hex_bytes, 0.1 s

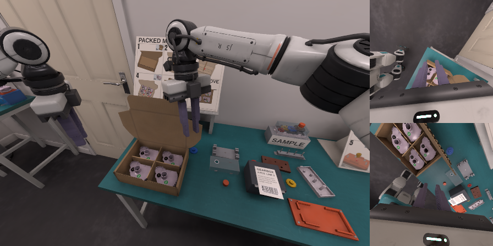R 20 293 318, 10 98 -18, 87 0 49, 26. L -334 307 295, -6 100 -1, -41 -1 91, 25. Base. Head 0 39. Camera 563, 0 64 77, 100 0 0

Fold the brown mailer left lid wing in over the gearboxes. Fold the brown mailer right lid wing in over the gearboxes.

8368667BC7C8823649CCA7299077B57D68409A5CEF800800800800800
